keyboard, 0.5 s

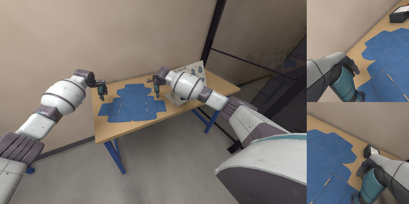R 31 570 742, 1 100 -6, -9 6 99, 58, tips 22 19 153, 30 97 154, 6 98 154. L -398 556 693, 1 100 -6, 10 -6 -99, 58, tips 22 -18 153, 30 -97 155, 6 -97 154. Base. Head -25 42. Camera 665, 0 67 74, 100 0 0

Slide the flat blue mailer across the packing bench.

R> d3 f7 w1 L> d6 f13 w10 e1
